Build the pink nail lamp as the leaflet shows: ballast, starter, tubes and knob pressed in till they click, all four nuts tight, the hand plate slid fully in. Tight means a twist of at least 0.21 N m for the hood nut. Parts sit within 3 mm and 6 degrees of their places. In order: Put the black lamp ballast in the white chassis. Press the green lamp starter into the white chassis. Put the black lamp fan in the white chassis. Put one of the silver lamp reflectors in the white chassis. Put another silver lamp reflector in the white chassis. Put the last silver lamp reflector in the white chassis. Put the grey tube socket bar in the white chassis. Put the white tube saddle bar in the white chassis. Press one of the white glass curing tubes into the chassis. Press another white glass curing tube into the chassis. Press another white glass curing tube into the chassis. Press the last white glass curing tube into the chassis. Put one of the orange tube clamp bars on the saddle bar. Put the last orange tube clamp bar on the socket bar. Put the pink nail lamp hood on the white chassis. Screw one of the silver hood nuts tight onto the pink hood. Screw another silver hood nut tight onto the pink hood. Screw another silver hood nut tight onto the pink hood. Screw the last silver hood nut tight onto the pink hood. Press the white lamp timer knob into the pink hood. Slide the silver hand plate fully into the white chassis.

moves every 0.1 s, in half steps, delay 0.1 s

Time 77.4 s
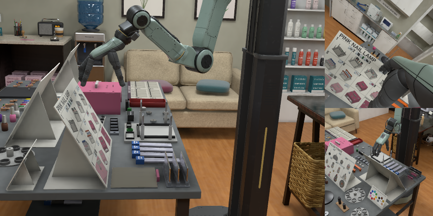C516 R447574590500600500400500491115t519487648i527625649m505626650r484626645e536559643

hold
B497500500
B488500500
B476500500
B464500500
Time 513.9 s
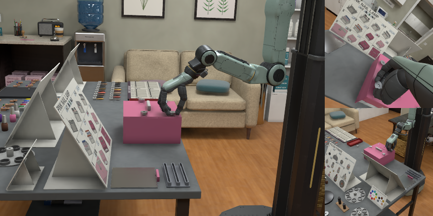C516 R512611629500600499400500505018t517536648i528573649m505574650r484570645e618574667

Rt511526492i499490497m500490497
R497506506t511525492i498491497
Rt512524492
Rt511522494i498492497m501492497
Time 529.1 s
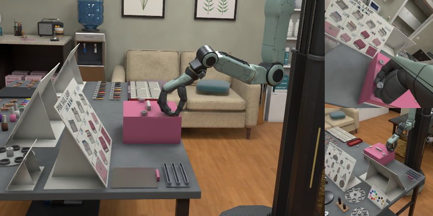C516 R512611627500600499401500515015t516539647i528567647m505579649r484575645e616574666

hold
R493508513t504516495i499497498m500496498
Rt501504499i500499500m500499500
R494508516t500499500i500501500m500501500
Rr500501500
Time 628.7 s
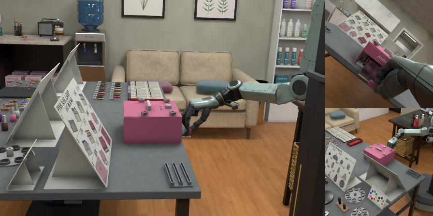C516 R533636657462592498408462487003t519546648i531568649m508568650r487551568e634574602

R498496502501500492500t502525490i497486494m499485492
R498496500501500494500
R498498498500500496500
hold
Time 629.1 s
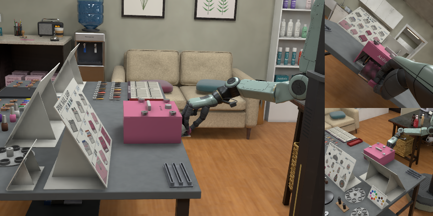C516 R533635658467594499406467488003t519546648i530568649m509568650r487551568e634574603

hold
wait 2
R502500500t501513495i499493497m499492496
Rt501500500i500499500m500499500
Rt500499500i500501500m500501500
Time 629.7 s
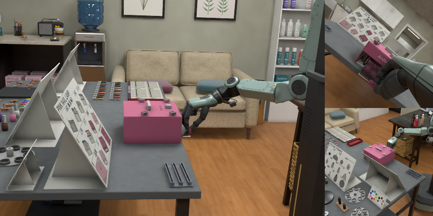C516 R533635658468595499406468487004t520545648i530569649m509568650r487551568e634574603

R500500500
Rt499500500i500501500m500501500
hold
hold
Rt500499499i500501499m500502499
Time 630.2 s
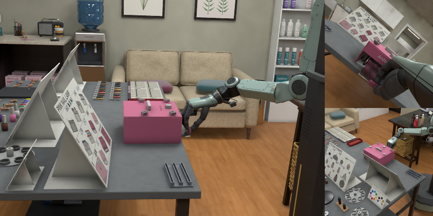C516 R533635658467595499406467487008t519543648i530570650m509570650r487551568e634574603

hold
Ri500501500m500501500
Rt500499500m500501500r500499502
R500494500t500499501r500499506
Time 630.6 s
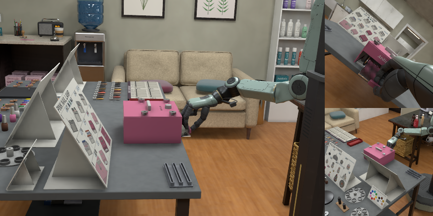C516 R533635658467595499406467487010t519542647i530572649m509572650r487551568e634574603

R500482500t500499501m499501500r500497508
R502476500500502500500t500499501r500498508
R504478500498504502500r500499506
R506484503493508505500
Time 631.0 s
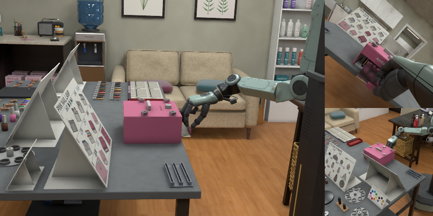C516 R533632658467594499406467489012t519541649i530572649m508572650r487548577e634574602

R510490505489516509500r500500502
R516496504487522511500t500504500i500498501m500497500
R520500502485524513500i500497501m500495500
R518504504483526514500t500501500i500501500m500499500
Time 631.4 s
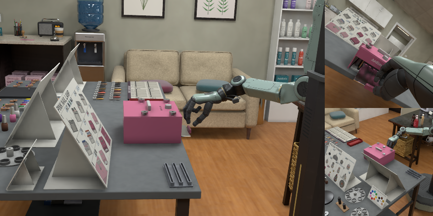C516 R536630658460592496408461504009t519542649i530571650m508571650r487548580e638574599

R518506504483526514500t501507498i500497499m500497499r500500499
R518508506483526514500t500501500i500498500m500499500r500500501
R518510504483526514500t501504499i500496499m500497499r500500499
R518514502485526513500t501508497i499495498m500496498r500500497
